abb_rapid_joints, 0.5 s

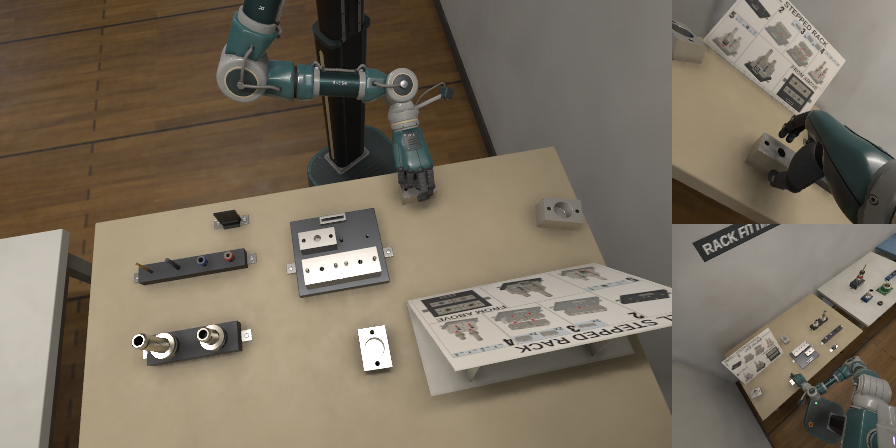R joints -6 36 -49 113 -40 -76 92, 392 -169 43, 31 -15 -94, 85 -41 34, 53, tips 15 13 124, 24 80 125, 7 81 125, -10 40 66, -22 39 59. Torso joints 893. Base. Camera 630 -553 869, -32 20 -93, 63 78 -5
MoveAbsJ [-6.1,36.3,-48.5,112.9,-39.8,-75.6,91.7], vmax, fine, tool0;
g_MoveTo 52.7;
Set_thumb [14.8,12.8,124.1];
Set_index [24.1,80.2,125.4];
Set_middle [6.7,80.8,125.0];
Set_ring [-9.7,40.2,65.6];
Set_little [-21.7,39.0,59.5];
Set_torso [893.0];
Set_base [0.0,0.0,0.0];

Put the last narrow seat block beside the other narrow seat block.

MoveAbsJ [-5.6,36.3,-49.6,110.9,-40.3,-74.8,93.5], vmax, fine, tool0;
g_MoveTo 25.8;
Set_thumb [14.9,22.2,123.7];
Set_index [24.1,72.3,125.4];
Set_middle [6.7,72.7,125.0];
Set_ring [-9.7,40.2,65.5];
Set_little [-21.4,38.9,59.1];
Set_base [0.1,0.0,0.0];
